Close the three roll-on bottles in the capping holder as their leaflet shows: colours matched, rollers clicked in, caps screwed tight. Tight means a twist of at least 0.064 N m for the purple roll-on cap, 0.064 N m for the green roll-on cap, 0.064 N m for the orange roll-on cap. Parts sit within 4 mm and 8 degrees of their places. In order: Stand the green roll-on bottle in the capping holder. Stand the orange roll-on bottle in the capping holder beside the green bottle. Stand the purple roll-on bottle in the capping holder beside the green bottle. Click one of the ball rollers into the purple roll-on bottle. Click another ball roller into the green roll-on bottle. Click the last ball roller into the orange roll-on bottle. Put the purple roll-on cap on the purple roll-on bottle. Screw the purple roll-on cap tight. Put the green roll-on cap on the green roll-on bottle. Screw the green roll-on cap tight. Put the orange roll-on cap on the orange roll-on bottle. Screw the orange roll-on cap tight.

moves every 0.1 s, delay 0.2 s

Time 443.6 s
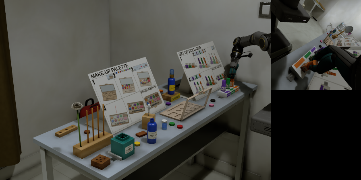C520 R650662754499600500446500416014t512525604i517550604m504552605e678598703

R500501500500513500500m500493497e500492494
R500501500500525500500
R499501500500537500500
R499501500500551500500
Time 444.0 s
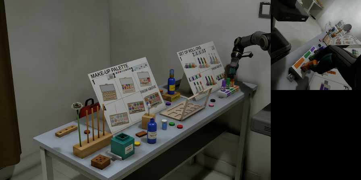C520 R650662754499600501441500419013t513526604i517551605m504552605e678597703

R498501500500563500500
R499501500500572500500
R499501500500576500500
R499502500500578500500
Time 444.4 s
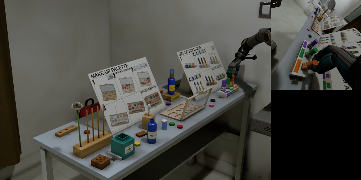C520 R649662754500600501404500471013t513526604i517551605m504552605e681585692

R499502500500578500500
R500502501500572500500
R500501501500563500500
R500502501500554500500
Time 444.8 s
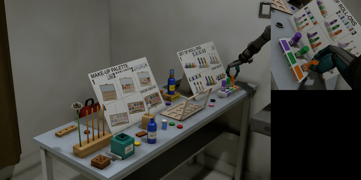C520 R649663754501600500415501553013t513526604i517551605m504552605e684576676

R500502501501548500500
R499502501501545500500
R499503502501544500500e458507478
R499503502500543500500
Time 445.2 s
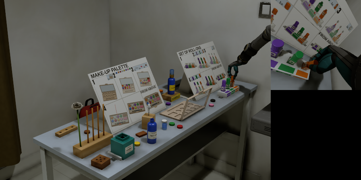C520 R649663754501600499452501588013t513526604i517551605m504552605e683574670

R500502502500549499500
R500501502500559498500
R500500503501569498500
R500500502501575498500
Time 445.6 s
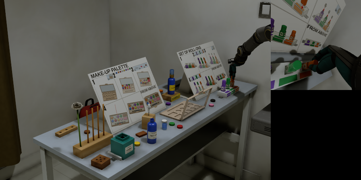C520 R649663754499600498508502600013t513526604i517551605m504552604e662579661

R500501502501577498500
R500501501500577498500
R500502500500574498500
R501502500499567498500
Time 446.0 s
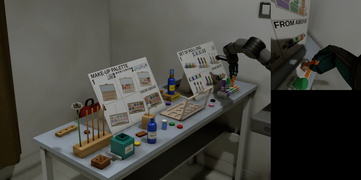C520 R649663755499600499572502570013t513526604i517551605m504552605e643595658

R501502499499557499500
R501502499498545499500
R501501499498531499500
hold
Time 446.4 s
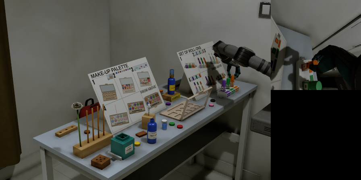C520 R649663755499600501600501505013t513526604i517551605m504552605e637610672

hold
R500501499499502500500
hold
hold
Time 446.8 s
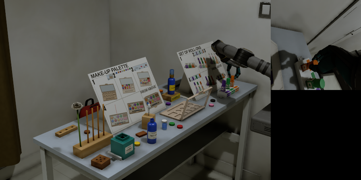C520 R649663755500600500599500484013t513526604i517551605m504552605e639613680

Rt500512496i500493497m500495498
Rt500504499i500498499m500498499
R499501498t500499500i500501500m500501500
R499501497500498499500t500499500i500501500
R499501497500492499500t500499500i500502500m500502500e494501488
R499500498500482499500t500498500i500502500m500503500
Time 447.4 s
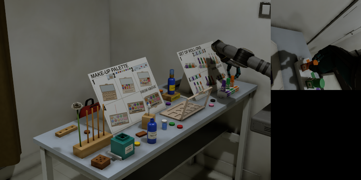C520 R649663755500600500599500484016t513524604i517552605m504553605e639613679

R500500499500469500500t500495500i500506500m500505500
R500499500500456500500i500507500m500505500
R501499500500443500500i500505500
R500499500500433500500
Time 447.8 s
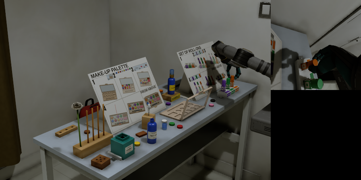C520 R649663754500600500599500512025t513520604i517557605m504558605e637611671

R500500500500426500500
R501500500501423499500
R501501500501422499500
R501502499501424500500
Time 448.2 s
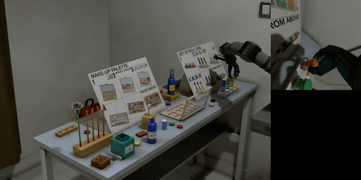C520 R649663754499600499572501569028t513519604i517560605m504560605e639601660

R500501499501434500500
R499499500501446501500i500500501
R498497501501455501500
R499496501501460501500t499500500
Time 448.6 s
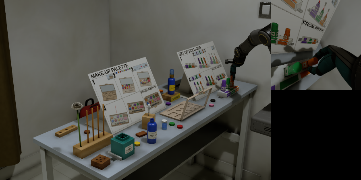C520 R650664754501600499494501600029t513519604i517560605m504560605e667577662

R500495501501460501500
R500494502501458501500
R499495502501455501500e517502518
R499496502501449502500
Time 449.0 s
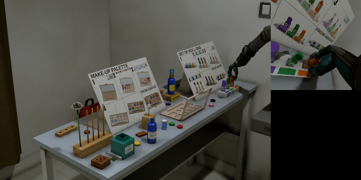C520 R650664754502600499452501588029t512518604i517560606m504560605e683574670

R498497502500439502500
R499498503500430502500
R499498502500425502500
R500499501499422502500
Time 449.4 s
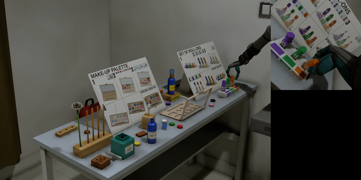C520 R649663754502600500415501553029t512519604i517560606m504560605e684575675

R501499500499422501500
R502500501499426501500
R502500501499433500500
R501500500499444500500
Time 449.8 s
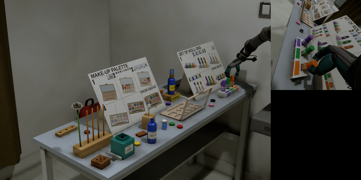C520 R649663754500600501404501471029t512519604i517560606m504560605e683584691

R501500500499456500500
R501500500499470500500t500504501i500493500m499496501
hold
R500500500t500504500i500493499m500495500
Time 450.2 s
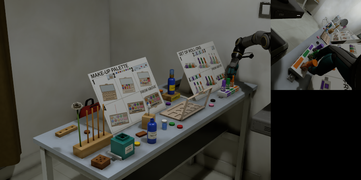C520 R649663754499600500438500421028t512519604i517560606m504560605e680596702

R499500500500498500500t500506500i500493500m500494500
Ri500494500m500494500
R500500500t501500500i500500499m500495500
Ri500500499m500494500
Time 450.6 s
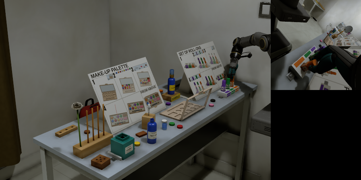C520 R649663754499600500446500416016t512523605i518552606m503552606e679599704

Rt501508498i500493498m500498499
Rt501516496i500488497m500498498
Rt501519495i499488497m500497498
R500500500500504500500t501517495m500496498
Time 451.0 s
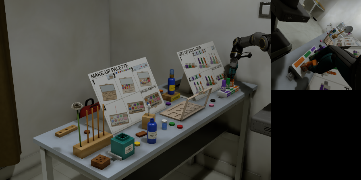C520 R649663754499600500446500416015t513523605i518550606m503550606e679599704

R500500500500512500500i499488496
R500500500500525500500m501495498
R500500500500537500500t502517495i500487495
R500500500500551500500i499487495e508468473
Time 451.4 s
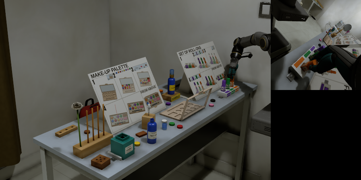C520 R649663754499600500441500419013t512524605i518550606m503551605e679598704

R500500500500562500500
R500499500500571500500t503518494
R501500500500575500500t503520493i498486494m500494497
R501500500500577500500t504522493i498485494m500493497
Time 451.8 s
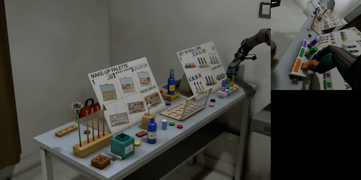C520 R649663754500600500407500462013t511524605i519549606m504551605e682589697

R501500500500578500500
R502500500500572500500t504521493
R502500500500562500500
R502501500501553500500
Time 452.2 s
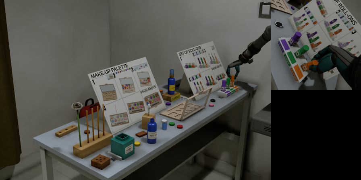C520 R649663754500600500410500544013t512524605i517550606m503550605e684578681

R500501500501547499500
R499501500501544499500
R498501501501541500500
R499501501501540500500
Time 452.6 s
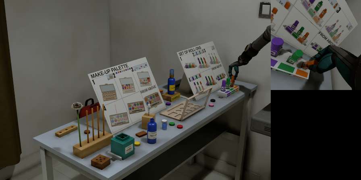C520 R650663754500600499457501590013t512524605i517550606m503550605e682574669

R500501501500543499500e444515478
R500501501500554498500
R500500502500565497500e417544476
R499499501501573497500m500495498
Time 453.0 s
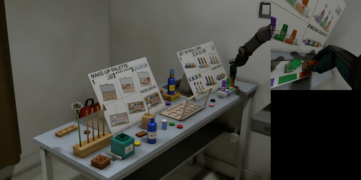C520 R649663754498600499495501600013t512524605i517550606m503550605e673575664

R499499501501577497500
R498500500501578498500
R498501500500576498500
R499501499499569498500
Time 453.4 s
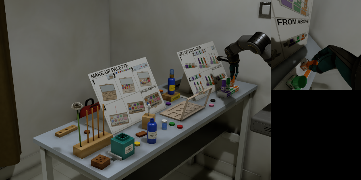C520 R650663754499600500567501574013t513524605i517550606m503550605e648589659

R500501499499560499500
R500501499499547499500
R500501499499535499500
hold
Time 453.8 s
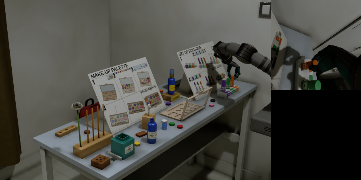C520 R649663754500600501600500502013t513524605i517550606m503550605e639608674

R500500500499510500500t501521493i500484494m501495498
hold
hold
hold
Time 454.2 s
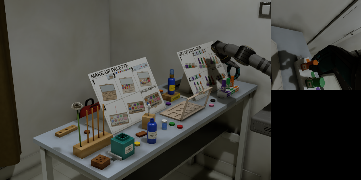C520 R649663754500600500599500484013t512524605i519549606m503550605e640610679

Rt503519494i498486495m500495498
Rt501509498i498494498m500498499
Rt500499500i499500500m500500499
Rt500499500i500501500m500501500
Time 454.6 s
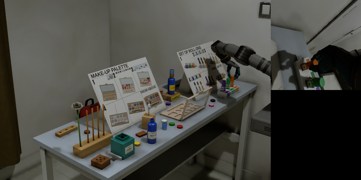C520 R649663754500600500599500484013t511524605i520549606m503551605e640610679

Rt500499500i501502500m500502500
Rt500499499i500502499m500502500
Rt500497500i500504500m500504500
Rt501493499i499510499m500507500
Rt501496500i499508500
